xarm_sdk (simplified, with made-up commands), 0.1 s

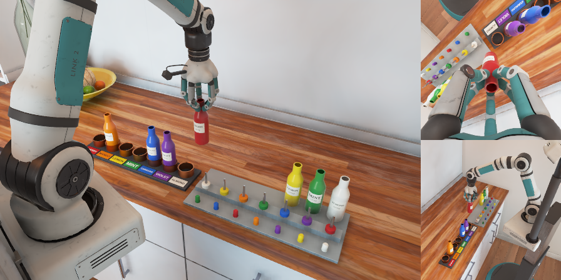R 554 166 284, 0 0 -100, 95 32 0, 19, tips 0 -17 145, 17 -5 145, 11 15 145, -11 14 145, -16 -5 145. Base. Camera -40 -514 774, 56 60 -57, 73 -69 -1
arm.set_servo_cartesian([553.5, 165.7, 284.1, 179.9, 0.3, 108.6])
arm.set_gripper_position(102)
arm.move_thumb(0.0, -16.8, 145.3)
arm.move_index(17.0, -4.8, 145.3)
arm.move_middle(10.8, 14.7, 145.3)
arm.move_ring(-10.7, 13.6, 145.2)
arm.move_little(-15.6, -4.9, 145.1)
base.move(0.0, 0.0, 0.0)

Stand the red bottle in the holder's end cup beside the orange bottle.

arm.set_servo_cartesian([534.4, 214.2, 301.5, 180.1, -0.1, 108.6])
arm.set_gripper_position(22)
arm.move_thumb(0.0, -2.5, 136.3)
arm.move_index(-3.7, 0.4, 131.6)
arm.move_middle(-2.6, -3.2, 132.0)
arm.move_ring(2.3, -1.5, 133.1)
arm.move_little(3.9, 1.1, 132.5)
base.move(0.0, -0.1, 0.0)
